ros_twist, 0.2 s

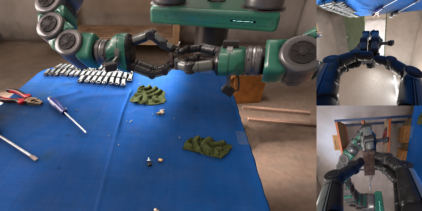R 736 -1 883, -9 100 2, 0 2 -100, 17, tips 0 -18 145, 12 16 146, -12 16 146. L 735 17 877, -2 -99 -10, 100 -3 8, 13, tips 0 18 132, 12 -1 124, -12 -23 134. Camera 1211 144 1088, -77 -29 -57, -33 94 -2

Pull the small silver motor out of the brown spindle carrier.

right_twist: {linear: {x: 0.000, y: 0.000, z: 0.000}, angular: {x: 0.00, y: 0.00, z: 0.00}}
right_gripper: {position: 0.002}
right_thumb: {thumb_x: 0.000, thumb_y: 0.000, thumb_z: 0.000}
right_index: {index_x: 0.000, index_y: 0.000, index_z: 0.000}
right_middle: {middle_x: 0.000, middle_y: 0.000, middle_z: 0.000}
left_twist: {linear: {x: -0.003, y: 0.011, z: 0.000}, angular: {x: 0.00, y: 0.00, z: 0.00}}
left_gripper: {position: 0.000}
left_thumb: {thumb_x: 0.000, thumb_y: 0.000, thumb_z: 0.000}
left_index: {index_x: 0.000, index_y: 0.000, index_z: 0.000}
left_middle: {middle_x: 0.000, middle_y: 0.000, middle_z: 0.000}
